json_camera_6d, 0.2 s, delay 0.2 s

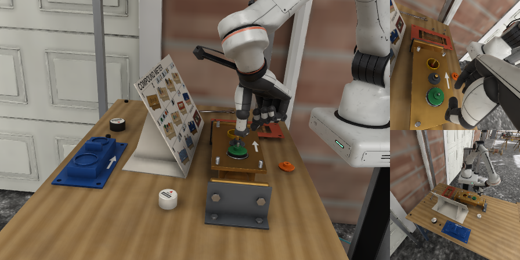R 141 9 863, -6 91 40, 61 -28 74, 11, tips 24 43 155, 25 90 157, 9 62 105, -14 57 93, -31 56 85. Base. Camera 516, 6 -91 -40
{"arm": {"position": [0.141, 0.009, 0.863], "rotation": [-0.788, -0.293, 0.541, 0.612, -0.281, 0.739], "gripper": 0.011, "thumb": [0.024, 0.043, 0.155], "index": [0.025, 0.090, 0.157], "middle": [0.009, 0.062, 0.105], "ring": [-0.014, 0.057, 0.093], "little": [-0.031, 0.056, 0.085]}, "base": [0.000, 0.000, 0.000]}

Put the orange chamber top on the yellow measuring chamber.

{"arm": {"position": [0.153, -0.001, 0.871], "rotation": [-0.788, -0.291, 0.543, 0.613, -0.282, 0.738], "gripper": 0.014, "thumb": [0.024, 0.041, 0.155], "index": [0.025, 0.092, 0.157], "middle": [0.008, 0.062, 0.105], "ring": [-0.014, 0.057, 0.093], "little": [-0.030, 0.056, 0.085]}, "base": [0.000, 0.000, 0.000]}
